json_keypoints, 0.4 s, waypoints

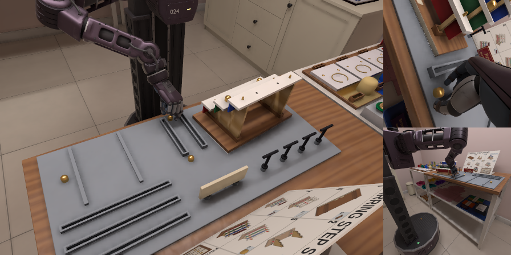R 451 -216 829, 10 -18 -98, 87 49 0, 20, tips 13 17 104, 13 62 105, 6 36 63, -8 34 56, -18 33 50. Base. Camera 985 -501 1399, -57 40 -72, 51 86 8
{"arm": {"points": [438.9, -194.4, 946.0, 433.5, -225.6, 828.5, 468.0, -206.4, 828.5], "thumb": [12.6, 16.9, 104.3], "index": [12.8, 61.8, 105.1], "middle": [5.6, 36.3, 62.6], "ring": [-8.3, 34.2, 55.6], "little": [-18.0, 32.6, 49.8]}, "base": [0.0, 0.0, 0.000]}

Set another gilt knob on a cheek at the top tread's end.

{"arm": {"points": [437.6, -192.9, 935.6, 436.2, -222.3, 818.2, 463.4, -207.1, 818.2], "thumb": [12.6, 22.2, 104.3], "index": [12.8, 55.5, 105.1], "middle": [5.7, 36.3, 62.7], "ring": [-8.3, 34.2, 55.8], "little": [-18.1, 32.7, 50.5]}}
